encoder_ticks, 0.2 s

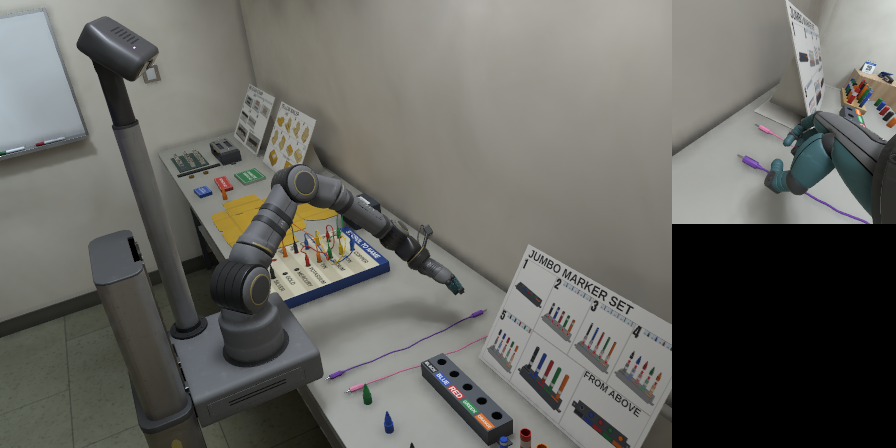R joints -36 53 -27 92 -47 33 159, 597 13 97, 51 2 -86, 4 -100 0, 13, tips 14 21 91, 14 57 91, 5 36 62. Torso joints 588. Base. Camera -108 -1091 981, 31 84 -45, 90 -41 -14
1643,2654,1745,3094,1514,2427,3854,13,14,21,91,14,57,91,5,36,62,588,0,0,2048

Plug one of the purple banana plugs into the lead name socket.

1644,2760,1719,3033,1540,2405,3917,13,15,21,91,14,57,91,5,36,63,588,0,0,2048
